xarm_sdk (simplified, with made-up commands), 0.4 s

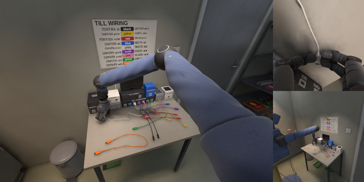R 849 31 810, 6 7 -100, -70 71 1, 11, tips 0 -17 157, 15 16 160, -15 17 160. Base. Head -17 32. Camera 143 -29 1494, 81 -25 -54, -29 -96 0
arm.set_servo_cartesian([849.2, 31.3, 810.1, 179.6, 5.5, -135.7])
arm.set_gripper_position(59)
arm.move_thumb(0.0, -16.5, 156.8)
arm.move_index(15.2, 16.5, 159.8)
arm.move_middle(-15.2, 16.6, 159.5)
base.move(0.0, 0.0, 0.0)
head.move(-17.0, 32.1)

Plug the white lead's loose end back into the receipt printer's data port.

arm.set_servo_cartesian([849.4, 30.5, 807.3, 179.5, 5.5, -135.6])
arm.set_gripper_position(95)
arm.move_thumb(0.0, -22.8, 162.2)
arm.move_index(15.2, 16.8, 160.0)
arm.move_middle(-15.2, 17.0, 159.7)
base.move(0.0, -0.1, 0.0)
